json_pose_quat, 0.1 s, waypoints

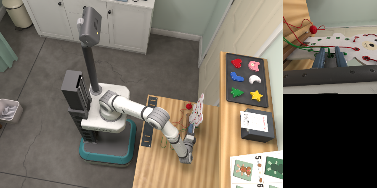R 607 -68 161, 17 97 -17, 1 17 98, 24. Base. Camera 239 -630 1615, 1 47 -89, 99 11 7
{"arm": {"position": [0.607, -0.068, 0.161], "rotation": [0.062, 0.058, 0.763, 0.640], "gripper": 0.024}, "base": [0.000, 0.000, 0.000]}

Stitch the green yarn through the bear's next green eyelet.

{"arm": {"position": [0.607, -0.068, 0.162], "rotation": [0.063, 0.059, 0.763, 0.640], "gripper": 0.030}}
